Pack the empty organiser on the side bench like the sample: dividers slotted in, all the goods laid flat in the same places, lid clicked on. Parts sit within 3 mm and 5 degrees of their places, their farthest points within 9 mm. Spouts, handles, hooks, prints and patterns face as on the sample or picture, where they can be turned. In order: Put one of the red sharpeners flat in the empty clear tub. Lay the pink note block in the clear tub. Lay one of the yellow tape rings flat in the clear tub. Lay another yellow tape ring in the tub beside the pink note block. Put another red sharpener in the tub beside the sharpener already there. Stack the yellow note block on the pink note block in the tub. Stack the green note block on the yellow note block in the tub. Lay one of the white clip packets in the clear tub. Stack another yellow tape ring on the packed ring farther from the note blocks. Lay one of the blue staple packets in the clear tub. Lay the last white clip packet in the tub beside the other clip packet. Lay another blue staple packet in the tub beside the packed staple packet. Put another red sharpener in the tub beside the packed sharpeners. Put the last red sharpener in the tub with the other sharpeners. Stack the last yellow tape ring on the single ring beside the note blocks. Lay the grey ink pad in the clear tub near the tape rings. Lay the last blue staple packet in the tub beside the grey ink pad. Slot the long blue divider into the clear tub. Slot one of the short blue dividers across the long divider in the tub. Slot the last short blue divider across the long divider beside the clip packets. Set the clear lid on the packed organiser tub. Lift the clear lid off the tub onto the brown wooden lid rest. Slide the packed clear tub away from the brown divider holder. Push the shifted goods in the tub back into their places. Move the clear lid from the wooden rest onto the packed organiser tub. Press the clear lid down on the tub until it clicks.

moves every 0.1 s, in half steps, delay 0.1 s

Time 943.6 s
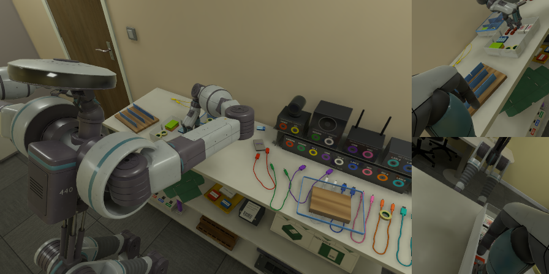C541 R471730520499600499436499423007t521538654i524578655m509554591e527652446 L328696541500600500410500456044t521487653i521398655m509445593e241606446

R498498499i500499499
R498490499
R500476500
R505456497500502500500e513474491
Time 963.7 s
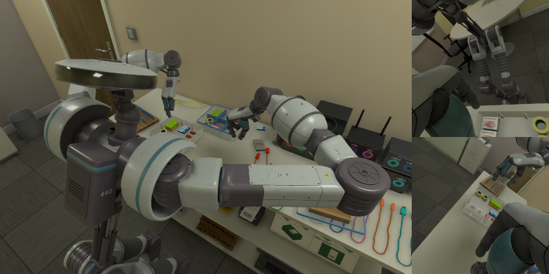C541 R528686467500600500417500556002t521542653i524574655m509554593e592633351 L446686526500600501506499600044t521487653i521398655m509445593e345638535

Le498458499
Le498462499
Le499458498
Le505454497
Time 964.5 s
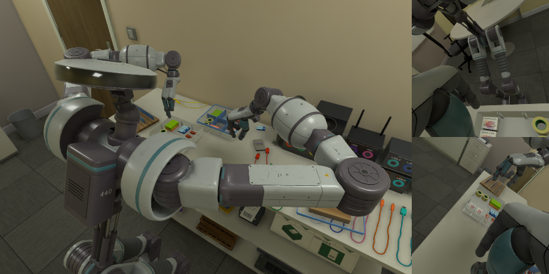C541 R528687466500600499417500556002t521542653i524574655m509554593e592633351 L446687525500600500506500600044t521487653i521398655m509445593e345620534

Le503472497
hold
hold
hold
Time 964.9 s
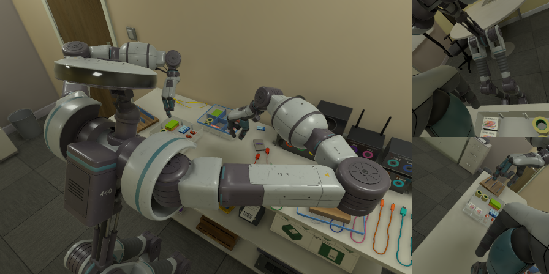C541 R528686467500600500417500556002t521542653i524574655m509554593e591633351 L446686525500600501506499600044t521487653i521398655m509445593e346614533

hold
hold
L511502497
L527506494
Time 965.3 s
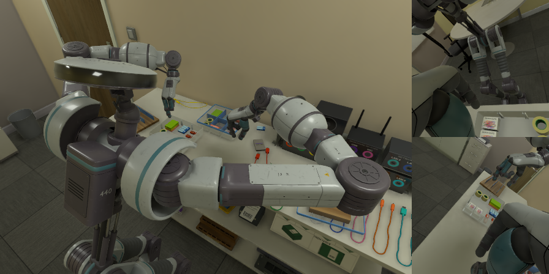C541 R528686467500600500417500556002t521542653i524574655m509554593e591633351 L446686526500600501506499600044t521487653i521398655m509445593e346614533

L551514491499498502500e548496515
L576520486e569494519
L598526482500496500500e590498521
L613530480e607500520
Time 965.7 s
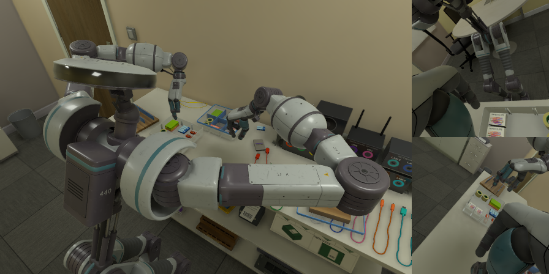C541 R528686467500600500417501556002t521542653i524574655m509554593e591633351 L456689524499600500505500600044t521487653i521398655m509445593e356614536

L618530478501496498500e612506518
L620528476501494498500e614510512
L620530478e613512506
L618534478501496498500e613520501
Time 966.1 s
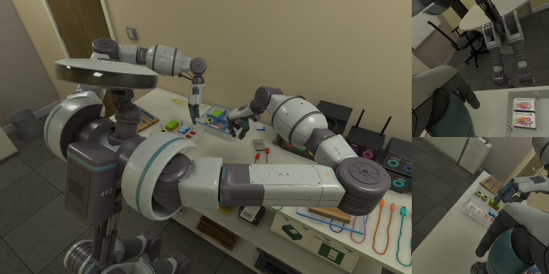C541 R528686467500600500417500556002t521542653i524574655m509554593e592633351 L481695519499600500501500600044t521487653i521398655m509445593e380614540

L622528479501494498500e611516494
L620530476e612522489
L620528476501496498500e614526483
L620530476501496498500e608528477
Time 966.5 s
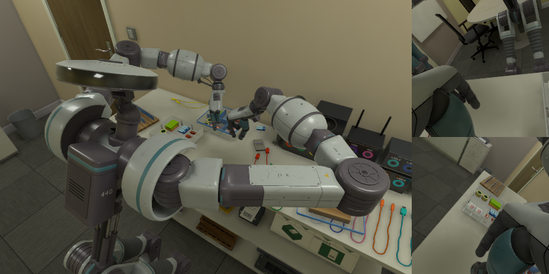C541 R528686467500600500417500556002t521542653i524574655m509554593e592634351 L507702514498600500498500600044t521487653i521398655m509445593e406619539

L620532478501494496500e611530471
L620530478501494496500e609530465
L620530478e605546459
L618530478501496498500e606564453
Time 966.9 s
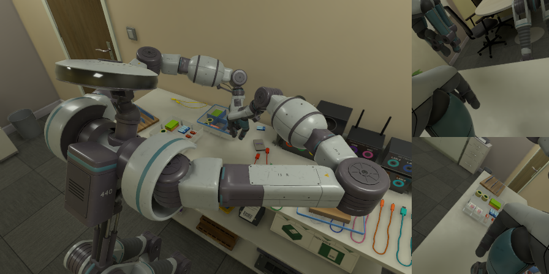C541 R528686467500600499417501556002t521542653i524574655m509554593e592633351 L533708510499600500495500600044t521487653i521398655m509445593e430625532

L608536481501496498500e597558448
L595538485502496499500e588542445
L569534488e567528454
L545526491
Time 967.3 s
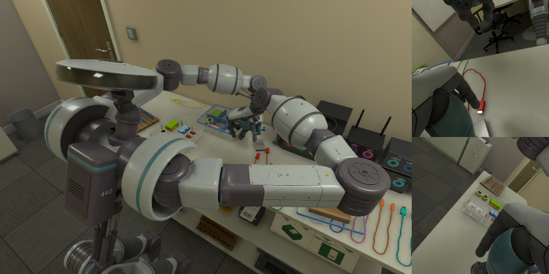C541 R528686467500600500417500556002t521542653i524574655m509554593e592633351 L556716506498600499492501600044t521487653i521398655m509445593e452637521

L520514498
hold
hold
L499500502501500498500
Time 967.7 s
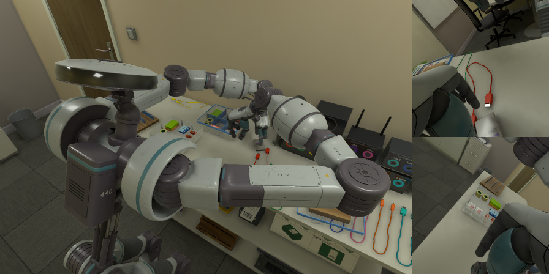C541 R528686467500600500417500556002t521542653i524574655m509554593e592633351 L561719504499600500492500600044t521487653i521398655m509445593e459640516

L502502501
L504510501
L504522501
L503532503501502498500
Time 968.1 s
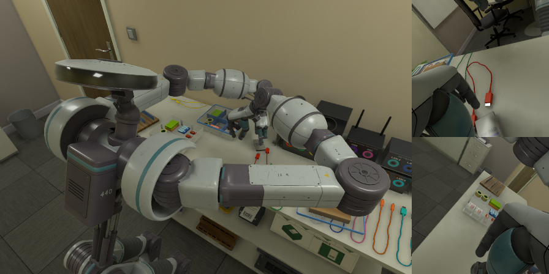C541 R528686467500600500417500556002t521542653i524574655m509554593e592633351 L562720504500600500492500600044t521487653i521398655m509445593e459641516

L504536501
L502532501
L500524500
L500514500
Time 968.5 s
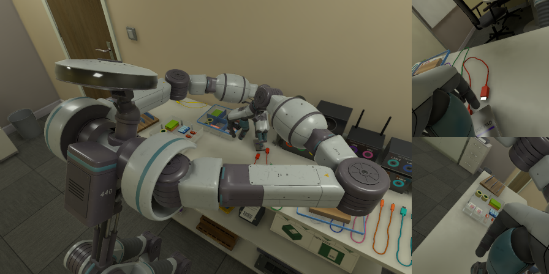C541 R528686467500600500417500556002t521542653i524574655m509554593e592633351 L562727505500600500493500600044t521487653i521398655m509445593e460646515

L500508500
hold
L500502500i501499500
Lt501497500i501501500
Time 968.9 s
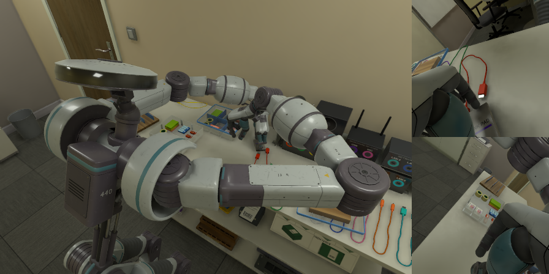C541 R528686467500600500417500556002t521542653i524574655m509554593e592633351 L562729505500600500493500600045t521487653i521398655m509445593e460647514

Lt500494500i500504500
Li500508500
Li500504500
Lt500496500i500505500
Lt500496500i500501500
hold
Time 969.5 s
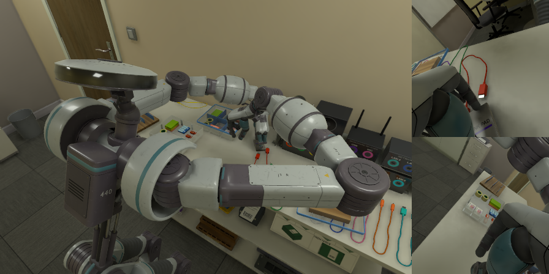C541 R528686467500600500417500556002t521542653i524574655m509554593e592633351 L562729505500600501493500600037t521482654i521402655m509445593e460647514

Lt500496500
Lt501498499i501504499
Lt501495499i501508499m500500497
Lt501491499i502511499m500501496
hold
Li501511499m500500496
Lm500500496
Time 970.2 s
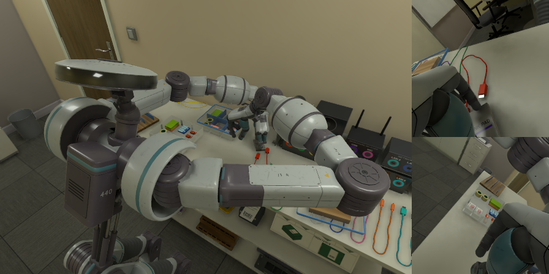C541 R528686467500600500417500556002t521542653i524574655m509554593e592633351 L562729505500600501493499600037t521481653i522402655m509446589e460647514

Lm500500496
Lm500500496
hold
Lm500500496
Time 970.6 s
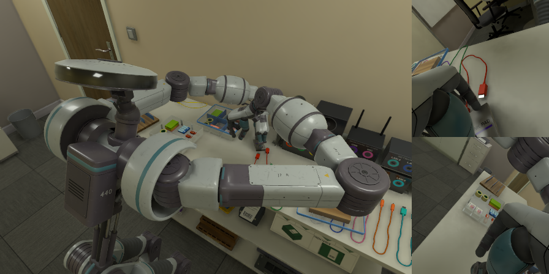C541 R528686467500600500417500556002t521542653i524574655m509554593e592633351 L562729505500600501493499600037t521481653i521402655m509446585e460647514

L500500500e502492501
L500494500m500500497
L500482500
L500470500m500499498
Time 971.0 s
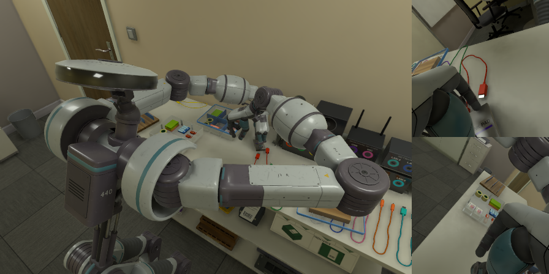C541 R528686467500600500417500556002t521542653i524574655m509554593e592634351 L562729505500600501493499600037t521482653i521403655m509446581e460646514

L496448501
L489432503500502500500e483458516
L469434505500506500500e471452525
L447450509500508500500e451460535
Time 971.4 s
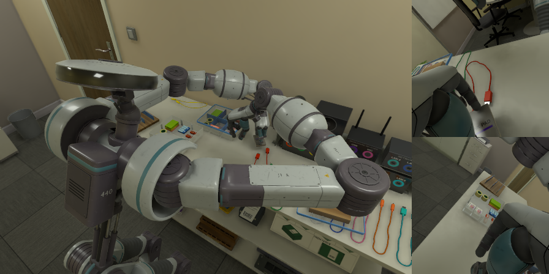C541 R528686467500600500417500556002t521542653i524574655m509554593e592634351 L561718505501600501493499600037t521482653i521403655m509445579e458640517

L418470515498512499500e426472549
L398482519498516501500e415478551
L381496520498520501500e407484551
L376498521499522502500e404484546
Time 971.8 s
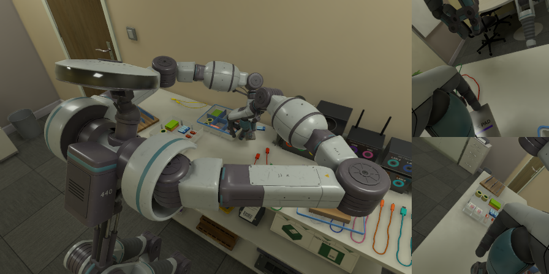C541 R528687467500600500417500556002t521542653i524574655m509554593e592634351 L545711507501600501502499600037t521482653i521403655m509445579e443633526

L372498521499520502500e399486542
L372502521498520501500e401492536
L372500521498522501500e401490530
L372502521499522504500e403492524
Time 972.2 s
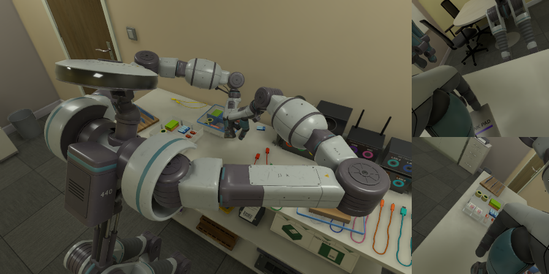C541 R528686467500600500417500556002t521542653i524574655m509554593e592633351 L519711512502600501517499599037t521482653i521403655m509445579e421629536

L372502521499520504500e400488519
L372502521499520504500e399490515
L374498522499522502500e396490510
L372502521499522502500e402494505
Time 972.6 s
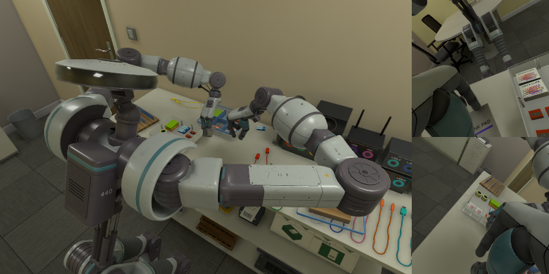C541 R528686467500600500417500556002t521542653i524574655m509554593e592633351 L492711516501600501532499595037t521482653i521403655m509445579e398627540

L374500522499520502500e399492500
L372502521499520504500e399498496
L374502522499520504500e402494491
L381504520499520502500e402496486
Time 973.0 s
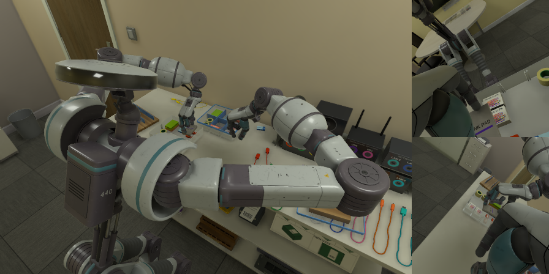C541 R528686467500600500417500556002t521542653i524574655m509554593e592634351 L464711520501600500546499589037t521482653i521403655m509445579e376625541

L405512515499514502500e424504487
L432522510501508504500
L464516508
L491506503499502502500
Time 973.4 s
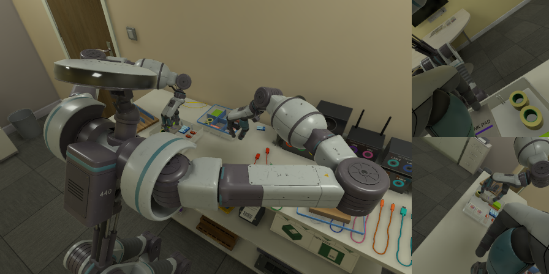C541 R528686467500600500417500556002t521542653i524574655m509554593e592633351 L443713524501600500555499583037t521482653i521403655m509445579e358626538

hold
hold
L498514499
L498530499
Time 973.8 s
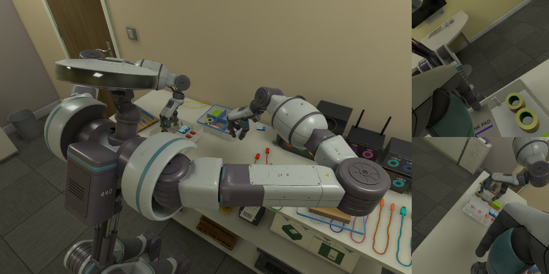C541 R528686467500600500417500556002t521542653i524574655m509554593e592633351 L442714524500600500556500583037t521482653i521403655m509445579e358626538

L500542500
L502546499e511514504
L502544499
L502536501
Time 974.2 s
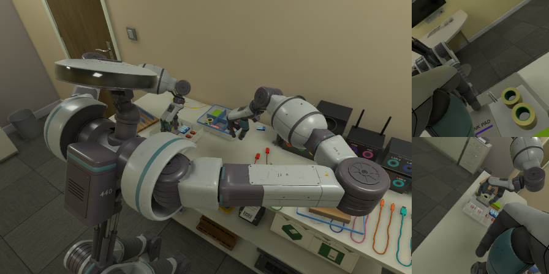C541 R528686467500600500417500556002t521542653i524574655m509554593e592633351 L442722524500600500556500583037t521482653i521403655m509445579e359630539

L500524500
L498514499
L500506500
hold
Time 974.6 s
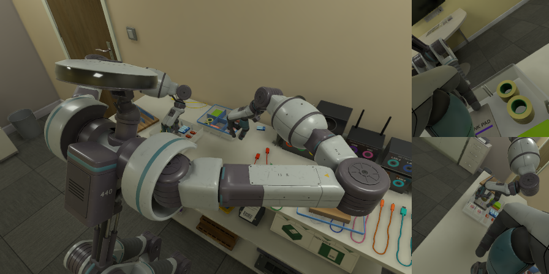C541 R528686467500600500417500556002t521542653i524574655m509554593e592633351 L442728524500600500556500583037t521482653i521403655m509445579e360632539

hold
hold
hold
Lm500499500
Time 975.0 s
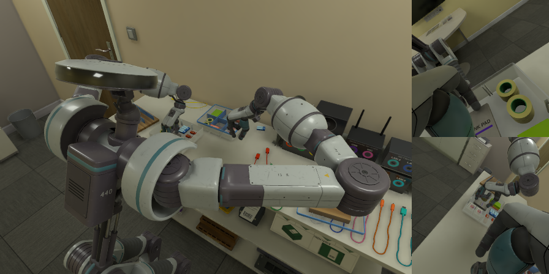C541 R528686467500600500417500556002t521542653i524574655m509554593e592633351 L442728524500600500556500583037t521482653i521403655m509445579e360633539

Lt500494499i501506499m500500503
Lt501500500i501500500m500502508
Lt500504500i500495500m500501509
Lt500505500i500494500m500500508
Lm500499507
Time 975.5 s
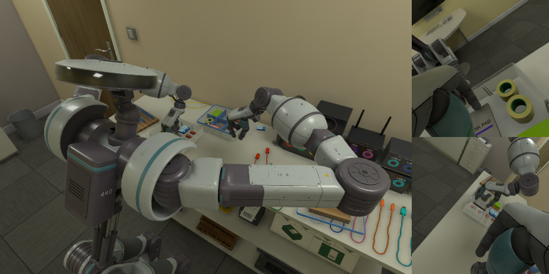C541 R528686467500600500417500556002t521542653i524574655m509554593e592633351 L442728524500600500556500583039t522483653i522401655m509446587e360633539

Li500498500
hold
hold
hold
L508498507489498507500
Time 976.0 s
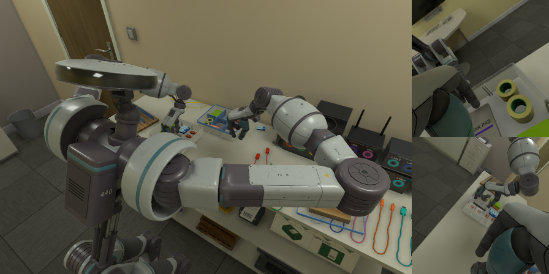C541 R528686467500600500417500556002t521542653i524574655m509554593e592633351 L442728524500600500556500583045t521487653i521397655m509445593e360633539

L516498515478498516500
L519500519468500522500e572516512
L516500515465500525500
L510500507473500519500
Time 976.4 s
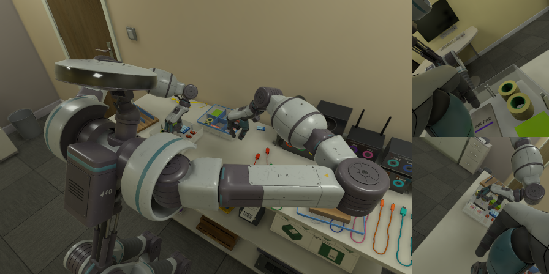C541 R528686467500600500417500556002t521542653i524574655m509554593e592633351 L445727526488598482554521581045t521487653i522397655m509445593e369635541

L499500498484500510500
L491500489494500505500
L491500489499500502500
L493502489
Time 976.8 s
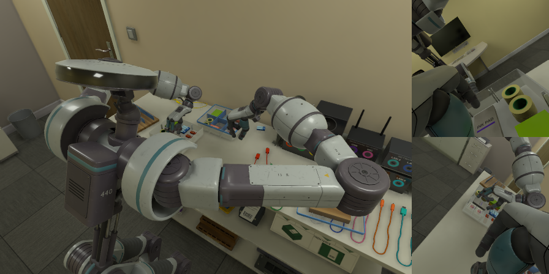C541 R528686467500600500417500556002t521542653i524574655m509554593e592634351 L444727525481594472552534579045t521487653i521397655m509445593e376638541

L494500492
L495500494
hold
L499500498
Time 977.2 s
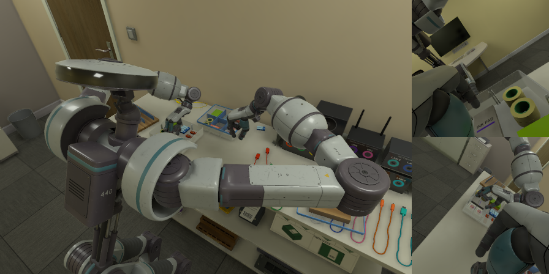C541 R528686467500600500417500556002t521542653i524574655m509554593e592634351 L443727523481594472552534579045t521487653i522397655m509445593e374639541

hold
hold
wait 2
L499500498
hold
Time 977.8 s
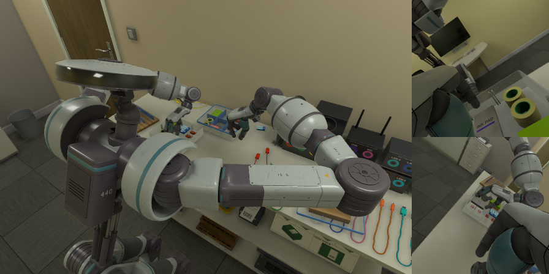C541 R528686467500600500417500556002t521542653i524574655m509554593e592634351 L443727523481594472552534579045t521487653i522397655m509445593e374639541

L499500498
hold
hold
hold
L501490502e502490501
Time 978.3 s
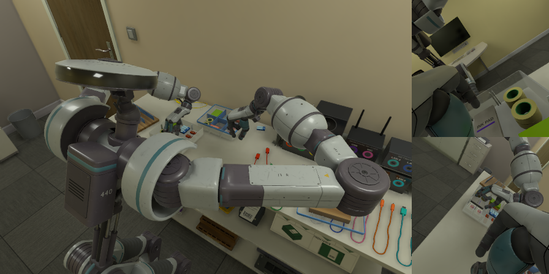C541 R528686467500600500417500556002t521542653i524574655m509554593e592634351 L443727522481594472552534579045t521487653i522397655m509445593e374639541

L505478506e500482500
L513460506505496497500e492474500
L524448503510488495500t500498500i500502500e490470499
L545450503510478495500t500494500i500505500e498474499
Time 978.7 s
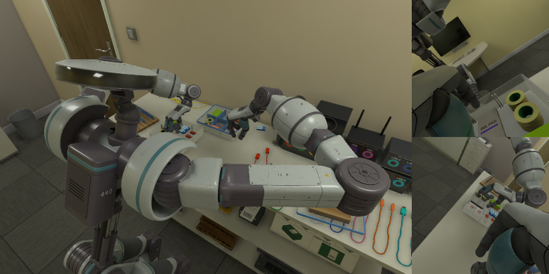C541 R528686467500600500417500556002t521542653i524574655m509554593e592634351 L444723523482595473551532580045t521487653i521397655m509445593e374635541

L567462508510470495500t500491500i500508500e510484501
L588482513507460496500t500489500i500510500e529496503
L609492515507450496500t500489500i501511500e537502503
L621496516507446496500t500490500i501511500e541504502
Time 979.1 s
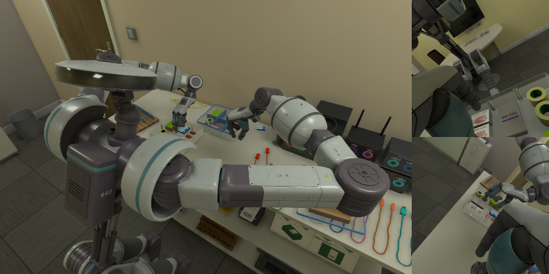C541 R528687466500600500417500556002t521542653i524574655m509554593e592634351 L458715525490597478533524591033t522479653i522405655m509445593e376632541

L621500514507444498500t500497500i501505500e546504501
L623496515507444496500t500498500i500504500e542500500
L621498514507444496500e540500500
L621502514509444499500t500496499i500506499m500500498e544500499
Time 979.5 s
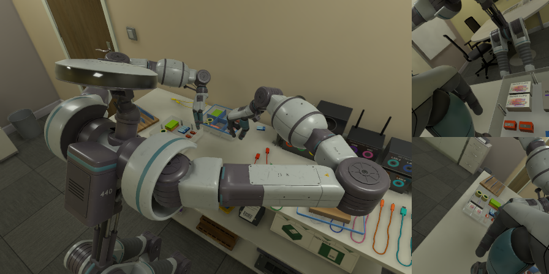C541 R528686467500600500417500556002t521542653i524574655m509554593e592633351 L484713529499598481495519598021t521471653i523414655m509445593e386632541

L623500515509444499500t500498500i500501500m500500501e542512498
L624500513508444500500t500498500i500502500m499500500e539522497
L623502515508444500500i500498500m500500501e545510495
L625500515508444500500e557490492
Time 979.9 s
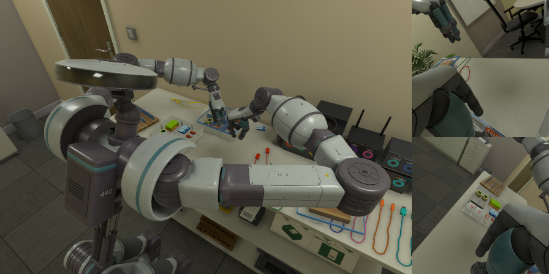C541 R528686467500600500417500556002t521542653i524574655m509554593e592634351 L510714532504599488456513589017t522469653i523417655m509446593e397634541

L626498514508444500500e571472488
L626502514510444503500
L625502515510444503500
L621506514507446504500e590468471
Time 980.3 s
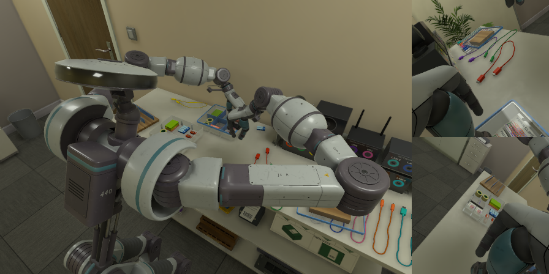C541 R528686467500600500417500556002t521542653i524574655m509554593e592633351 L537713536504600495424507564017t522468653i523416654m509445593e413629538

L617508513505450504500e599466464
L605516511506460502500
L589524511506470502500e577516467
L562528509504482501500
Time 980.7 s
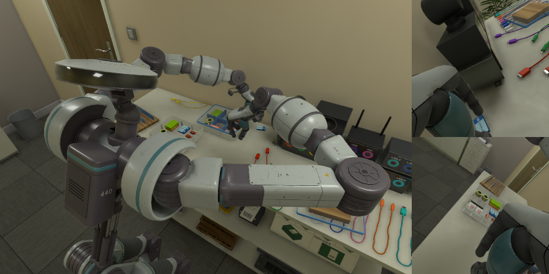C541 R528686467500600500417500556002t521542653i524574655m509554593e592633351 L562714539502600499406502534017t522468653i523416654m509445593e434624531

L537526507
L517514505
L504506501502498499500
hold
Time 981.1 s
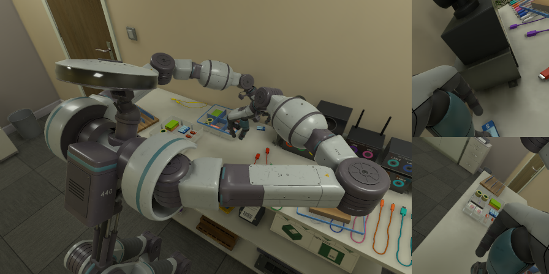C541 R528686467500600500417500556002t521542653i524574655m509554593e592633351 L571719541501600500404501526017t522468653i523416654m509445593e443630527

hold
L500512500
L500526500500498500500
L500536500500496500500
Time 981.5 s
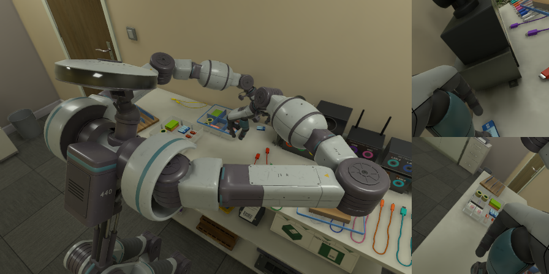C541 R528686466500600500417500556002t521542653i524574655m509554593e592633351 L571720541501600501403501525017t522468653i523416654m509445593e442630527

L502538501
L500534500
L500526500e503512497
L500514500
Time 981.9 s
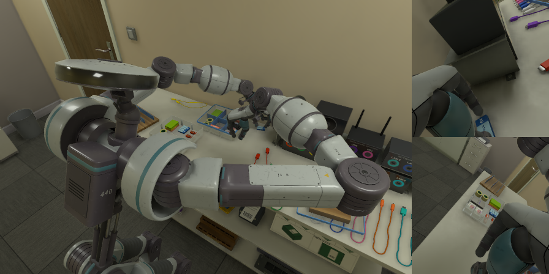C541 R528686467500600500417500556002t521542653i524574655m509554593e592633351 L571728541501600501403501524017t522468653i523416654m509445593e443635526

L501508498
L500506500
hold
hold
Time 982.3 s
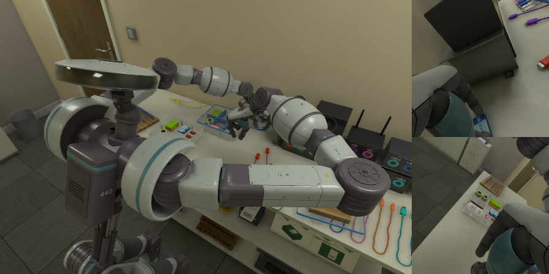C541 R528686467500600500417500556002t521542653i524574655m509554593e592633351 L571730541501600501403501524017t522468653i523416654m509445593e444636526

Lt500498500
Lt500495500i500503500
Li501507501
Lt500495500i501509501
Lt499495500i500504500
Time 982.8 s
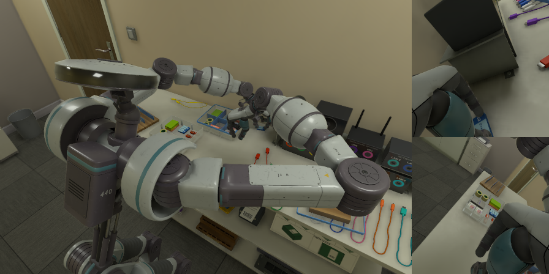C541 R528686467500600500417500556002t521542653i524574655m509554593e592633351 L571729541501600501403501524012t522465653i523419655m509445593e444636526

Lt500499500i500503499
Lt500495499i500506498m500500499
Lt501492497i502510497m500501496
Lt501490497i502511497
Lm500500496
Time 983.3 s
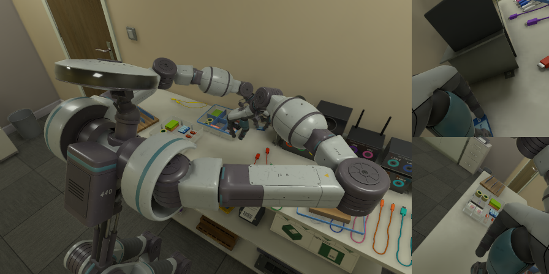C541 R528686467500600500417500556002t521542653i524574655m509554593e592633351 L571729541501600501403501524011t521465653i523421655m509446590e444636526

Lm500500496
Lm500500496
hold
L498502499m500500496
